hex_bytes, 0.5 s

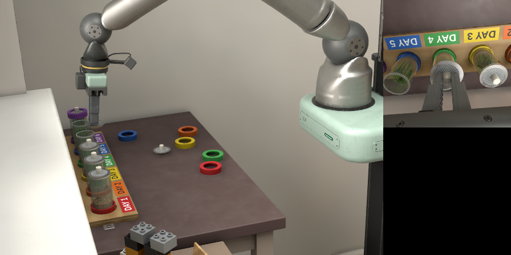R -272 519 1464, -13 99 -4, 27 0 -96, 11. Camera 659, -2 36 93, 100 5 0

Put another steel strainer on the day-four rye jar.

6FA7B78BF800800800ED1
